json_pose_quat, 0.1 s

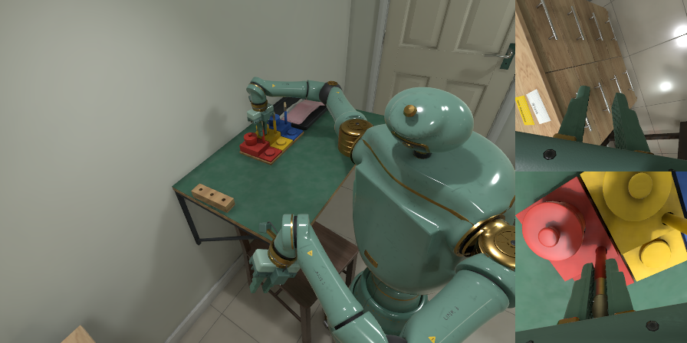R 222 -669 1055, 0 0 -100, -96 -27 0, 12. L 516 6 1068, 50 -6 -86, -86 11 -50, 25. Base. Camera 590 390 1782, -22 -73 -65, -92 38 -12
{"right": {"position": [0.222, -0.669, 1.055], "rotation": [0.001, -0.796, 0.605, -0.002], "gripper": 0.012}, "left": {"position": [0.516, 0.006, 1.068], "rotation": [0.172, -0.638, 0.724, -0.195], "gripper": 0.025}, "base": [0.000, 0.000, 0.000]}

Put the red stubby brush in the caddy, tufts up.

{"right": {"position": [0.221, -0.669, 1.052], "gripper": 0.009}}
